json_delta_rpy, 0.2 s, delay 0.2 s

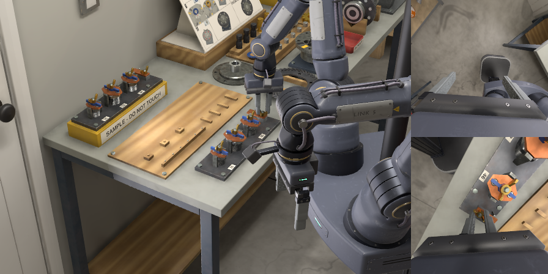R 179 -438 54, 0 0 -100, 100 -9 0, 20. L 342 285 309, 0 0 -100, 0 -100 0, 110. Base. Camera 718 1267 1210, -17 -80 -58, -98 21 -1

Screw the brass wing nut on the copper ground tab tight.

{"right": {"position": {"x": -0.5, "y": -0.1, "z": -0.9}, "rotation": {"roll": 0.0, "pitch": 0.0, "yaw": -22.2}, "grip": 0.17}}
